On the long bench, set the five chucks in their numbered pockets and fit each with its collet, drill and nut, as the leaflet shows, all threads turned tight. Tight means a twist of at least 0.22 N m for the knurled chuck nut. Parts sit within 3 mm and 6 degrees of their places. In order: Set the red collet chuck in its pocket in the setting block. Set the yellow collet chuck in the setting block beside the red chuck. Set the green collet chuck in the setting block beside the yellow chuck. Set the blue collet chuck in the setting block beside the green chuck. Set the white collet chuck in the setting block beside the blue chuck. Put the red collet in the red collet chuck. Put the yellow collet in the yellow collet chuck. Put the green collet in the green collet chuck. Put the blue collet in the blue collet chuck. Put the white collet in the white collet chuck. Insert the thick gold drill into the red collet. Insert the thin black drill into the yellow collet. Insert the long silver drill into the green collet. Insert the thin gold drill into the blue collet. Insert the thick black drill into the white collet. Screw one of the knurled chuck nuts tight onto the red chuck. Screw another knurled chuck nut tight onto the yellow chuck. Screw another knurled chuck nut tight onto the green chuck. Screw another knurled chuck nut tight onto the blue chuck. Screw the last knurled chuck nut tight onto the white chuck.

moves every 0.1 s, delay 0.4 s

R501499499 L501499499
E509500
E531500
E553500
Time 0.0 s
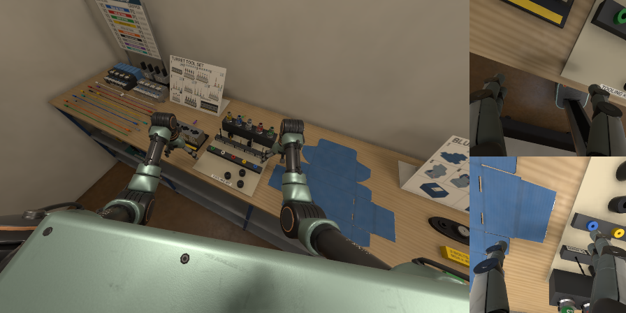C557 R551666351500600500401500516126t500425646i512574647m488574647e545616272 L431666360500600500599500484126t500575645i512426647m488426647e423620281 E509557

R500499498 E562500
E549500
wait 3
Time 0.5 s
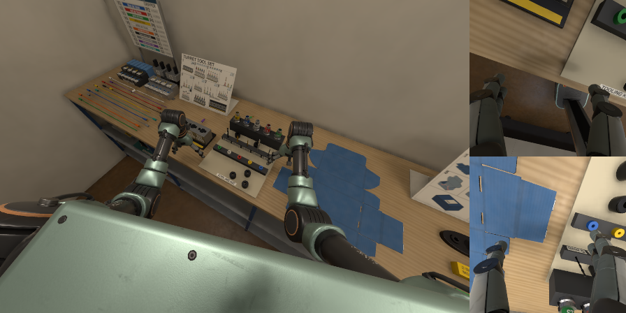C557 R562666346500600500403500525126t500425646i512574647m488574647e549616267 L444666366500600500597500475126t500575645i512426647m488426647e428620288 E515557

hold
hold
hold
R502503492500501500500 L499496501503499500500t500497500i500503500m500503500
